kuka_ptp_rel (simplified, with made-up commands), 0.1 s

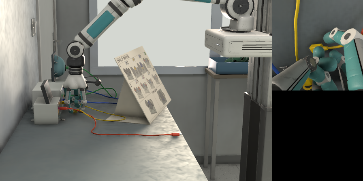R joints 1 71 64 -1 44 -20, 728 -13 26, 2 -2 -100, 94 34 1, 33, tips 0 31 90, 28 -9 147, 18 25 147, 8 -8 129, 18 4 106. Torso joints 850. Base. Camera 616 1827 515, -8 -97 -22, -100 8 1

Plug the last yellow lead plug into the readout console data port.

PTP_REL {A1 0.12, A2 0.08, A3 -0.13, A4 0.74, A5 0.03, A6 -1.33}
GRIP(36.5)
